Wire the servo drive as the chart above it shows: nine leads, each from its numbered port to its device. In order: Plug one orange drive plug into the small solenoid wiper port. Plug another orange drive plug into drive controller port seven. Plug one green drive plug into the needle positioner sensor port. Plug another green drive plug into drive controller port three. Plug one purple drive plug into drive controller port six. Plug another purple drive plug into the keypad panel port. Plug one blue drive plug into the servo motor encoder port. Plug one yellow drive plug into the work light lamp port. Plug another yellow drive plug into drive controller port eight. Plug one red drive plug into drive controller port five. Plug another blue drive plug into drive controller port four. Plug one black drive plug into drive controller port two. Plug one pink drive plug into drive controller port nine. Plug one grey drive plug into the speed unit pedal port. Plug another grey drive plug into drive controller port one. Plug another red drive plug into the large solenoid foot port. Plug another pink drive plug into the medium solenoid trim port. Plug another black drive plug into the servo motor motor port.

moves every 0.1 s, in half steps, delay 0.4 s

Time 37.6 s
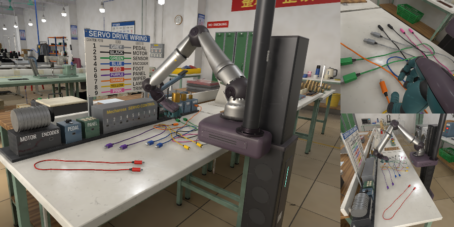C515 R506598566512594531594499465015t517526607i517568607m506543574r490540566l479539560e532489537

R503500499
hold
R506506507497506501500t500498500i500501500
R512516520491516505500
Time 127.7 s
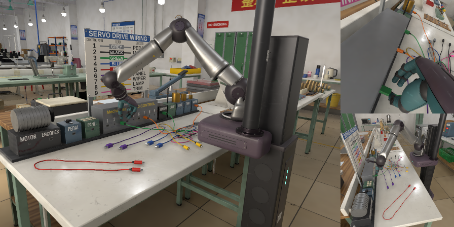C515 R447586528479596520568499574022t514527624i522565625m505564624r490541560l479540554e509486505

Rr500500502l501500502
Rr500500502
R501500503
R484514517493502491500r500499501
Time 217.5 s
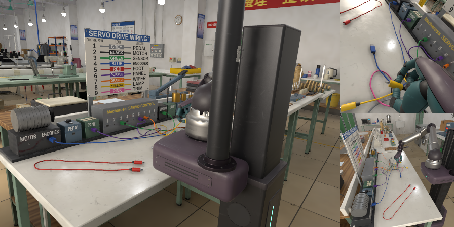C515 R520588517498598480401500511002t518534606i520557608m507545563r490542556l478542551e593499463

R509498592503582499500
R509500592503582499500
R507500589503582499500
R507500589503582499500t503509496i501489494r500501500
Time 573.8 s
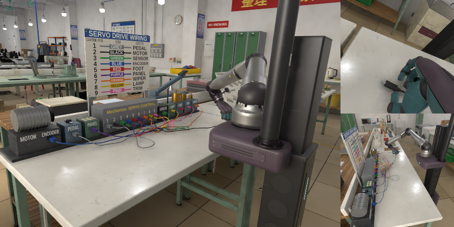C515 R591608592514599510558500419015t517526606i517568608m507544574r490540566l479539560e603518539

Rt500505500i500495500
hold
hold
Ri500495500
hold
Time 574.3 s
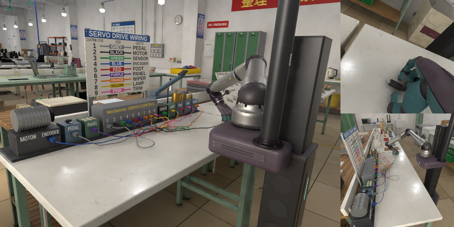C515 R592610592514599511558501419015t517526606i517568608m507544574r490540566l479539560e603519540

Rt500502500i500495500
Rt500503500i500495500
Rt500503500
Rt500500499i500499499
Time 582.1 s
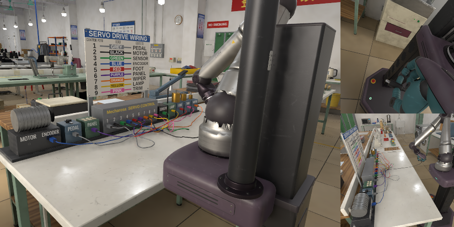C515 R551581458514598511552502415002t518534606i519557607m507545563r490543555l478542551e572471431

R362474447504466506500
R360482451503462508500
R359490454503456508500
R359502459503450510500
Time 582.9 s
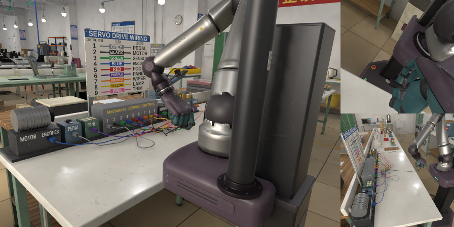C515 R506573443503598519580509441002t518534606i519557607m507545563r490543555l478542551e548470443

R361526470503436514500e381552539
R363526471500436515500
R368524475499438514500
R374522482499438514500
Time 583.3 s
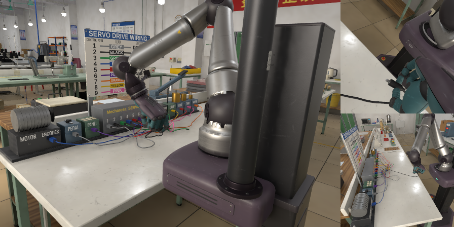C515 R485576438492598520593515467002t518534606i519557607m507545563r490543555l478542551e533474451

R382520487499440514500
R389520492497442514500
R394518496497444512500
R399516498496446511500
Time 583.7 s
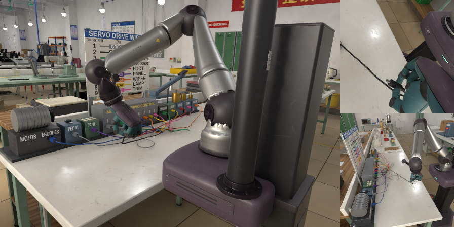C515 R461580433478596515598522502002t518534606i519557607m507545563r490543555l478542551e514483456

R400516501496446511500
R403516500494446510500
R407516501494450510500
R418512501494456509500
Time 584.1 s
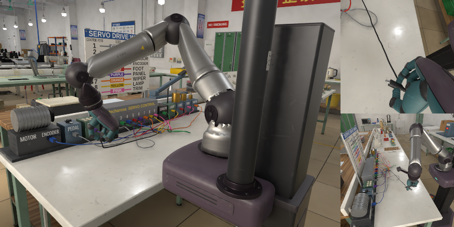C515 R442584431468595504590529533002t518534606i519557607m507545563r490543555l478542551e502490457

R445508502497470507500
hold
hold
hold
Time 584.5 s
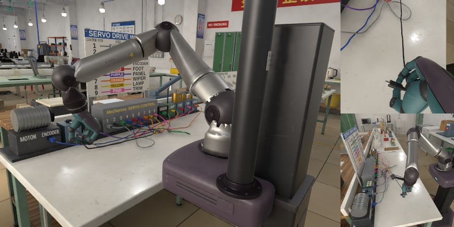C515 R425586430464593490574534557002t517534606i519557607m507545563r490543555l478542551e494497458

hold
hold
hold
R504498501
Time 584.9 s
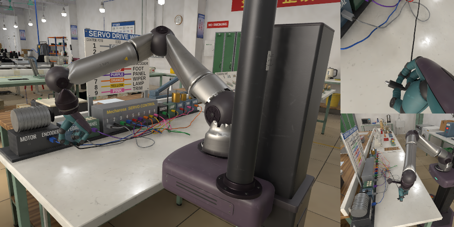C515 R418588430464592484565537566002t517534606i519557607m507545563r490543555l478542551e492499458

R506498502
hold
hold
hold
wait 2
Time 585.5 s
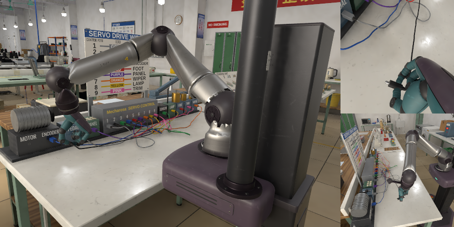C515 R418588430463592484565537566002t517534606i519557607m507545563r490543555l478542551e492499458

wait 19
Rt503510495
hold
hold
hold
hold
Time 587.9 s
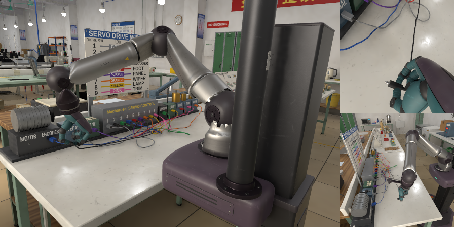C515 R418588430463592484565537566002t517534606i519557607m507545563r490543555l478542551e492499458

hold
hold
hold
hold
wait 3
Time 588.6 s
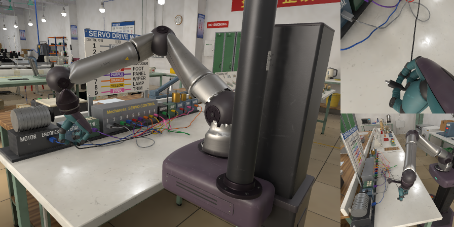C515 R418588430463592484565537566002t518534606i519557607m507545563r490543555l478542551e492499458

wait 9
R481504505
R460512508
R442518511
R435520511
R434518510
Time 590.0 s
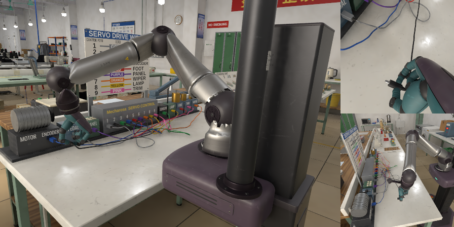C515 R418588430463592484565537566002t518534606i519557607m507545563r490543555l478542551e492499458

R433518512
R435520511
R435520513
R437520512
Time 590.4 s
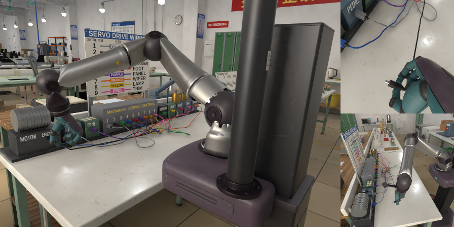C515 R409591432464592484565537566002t518534606i519557607m507545563r490543555l478542551e487504457

R440516510
R458512507
hold
hold
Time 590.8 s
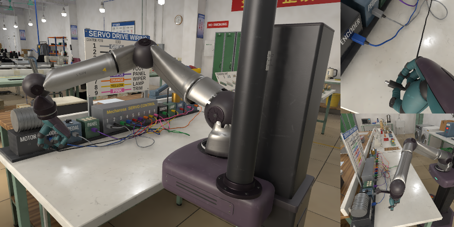C515 R396594434464592484565537566002t518534606i519557607m507545563r490543555l478542551e477512452

hold
hold
hold
hold
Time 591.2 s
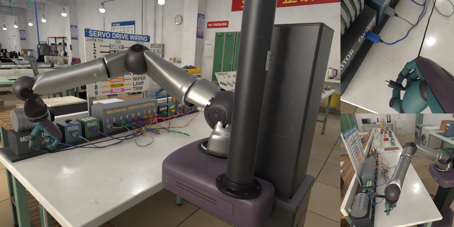C515 R390596435463592484565537566002t518534606i519557607m507545563r490543555l478542551e473515450

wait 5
R495498491
R487498484
R481498477
R481498477
R488498482
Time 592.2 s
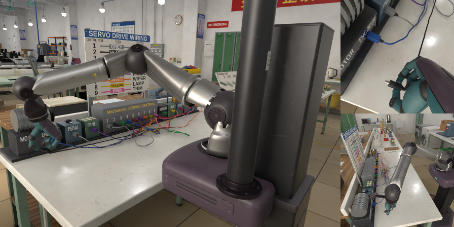C515 R390596435463592484565537566002t518534606i519557607m507545563r490543555l478542551e473515450

R495498491
R507498505
R516498515
R522496522
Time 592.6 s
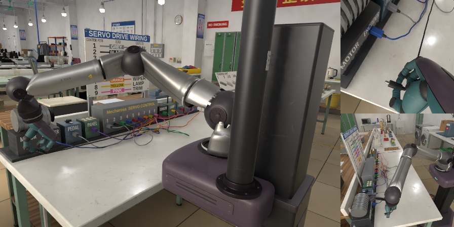C515 R387596431463592484565537566002t518534606i519557607m507545563r490543555l478542551e470517447

R523498522
R517498517
hold
R505498504
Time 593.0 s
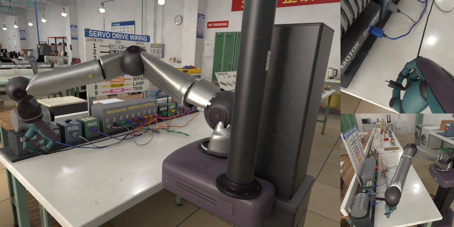C515 R388596433463592484565537566002t518534606i519557607m507545563r490543555l478542551e472516448

hold
hold
hold
hold
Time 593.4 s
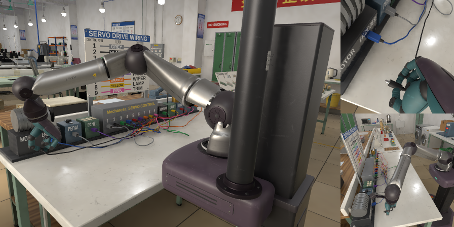C515 R390596435463592484565537566002t518534606i519557607m507545563r490543555l478542551e473515450

R478504522500498500500
R455510542500496500500
R436514558
R432514561500496500500
R445510551500496500500
R461506538
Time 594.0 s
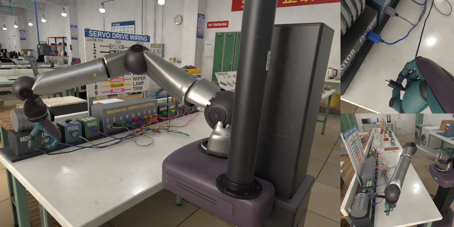C515 R388596436463592484565537566002t518534606i519557607m507545563r490543555l478542551e472517449

R477500525
R485498516
R491498512
R493498508
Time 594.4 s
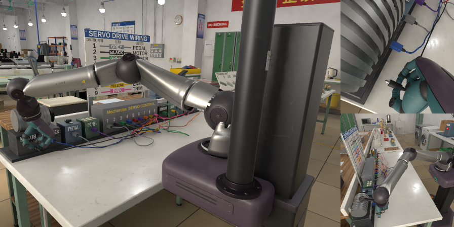C515 R378599445465592483564537568002t518534606i519557607m507545563r490543555l478542551e466525444

R495498507
hold
hold
hold
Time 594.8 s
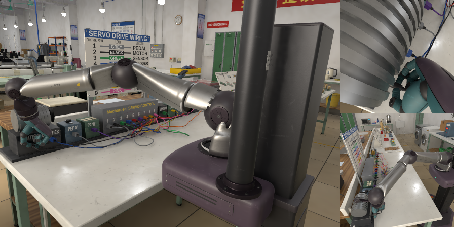C515 R375599448465592483563537568002t518534606i519557607m507545563r490543555l478542551e465527443

Rt503512494i503488493r500500501
Rt504519489i504482488m500500501
Rt504521487i505480486
Rt504521487i505479486
R498496506500502500500m500500499
R495496507498504499500r500500499
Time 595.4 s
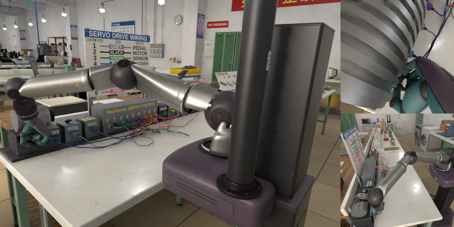C515 R375599448464592483563537568001t517535606i518557607m507545563r490543556l478542551e464527442

R494496510
R491496512498504499500
R491496512500504500500
R490496513
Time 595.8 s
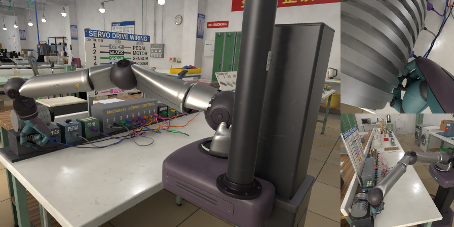C515 R374599449464592483564537568001t517535605i519557607m507545563r490543556l478542551e464527442

R490494515
R491496512
hold
R493496512
